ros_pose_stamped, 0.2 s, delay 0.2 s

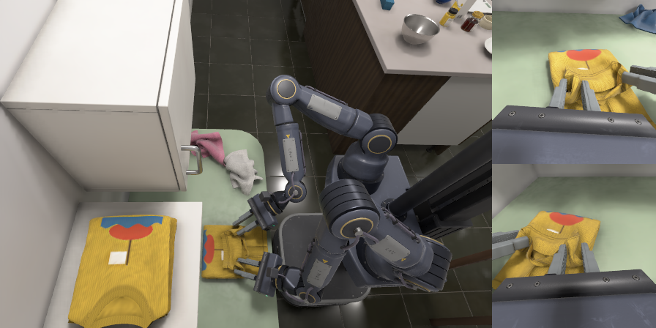R 507 41 853, 78 37 -50, 39 -92 -7, 24. L 506 163 850, 80 -32 -50, -34 -94 7, 24. Base. Camera 574 325 1735, -10 -51 -85, -100 4 9
right_pose: {position: {x: 0.5070, y: 0.0406, z: 0.8533}, orientation: {x: -0.853, y: -0.154, z: -0.483, w: 0.127}}
right_gripper: {position: 0.0243}
left_pose: {position: {x: 0.5055, y: 0.1627, z: 0.8502}, orientation: {x: 0.855, y: -0.133, z: 0.488, w: 0.114}}
left_gripper: {position: 0.0241}
base: {forward: 0.0000, left: 0.0000, turn_left: 0.000}

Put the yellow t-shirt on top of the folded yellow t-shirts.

right_pose: {position: {x: 0.4980, y: 0.0346, z: 0.8775}, orientation: {x: -0.882, y: -0.128, z: -0.437, w: 0.121}}
left_pose: {position: {x: 0.4969, y: 0.1688, z: 0.8742}, orientation: {x: 0.883, y: -0.117, z: 0.439, w: 0.118}}
left_gripper: {position: 0.0211}
